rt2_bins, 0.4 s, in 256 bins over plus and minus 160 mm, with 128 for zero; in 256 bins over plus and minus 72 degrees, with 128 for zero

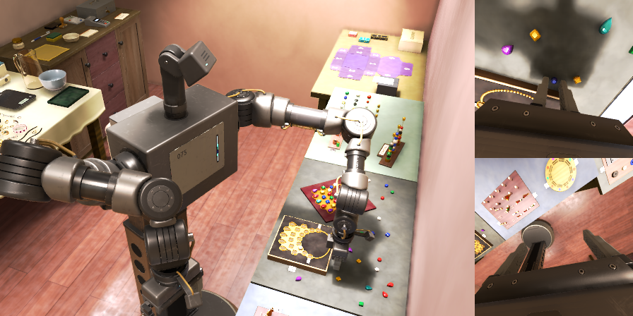R 446 -382 404, 0 0 -100, 0 -100 0, 110. L 502 256 28, 0 0 -100, 44 -90 0, 21. Camera 898 -715 1206, -52 61 -60, 75 66 0

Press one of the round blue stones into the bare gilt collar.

0 128 128 128 128 128 128 0 128 128 126 128 128 128 205
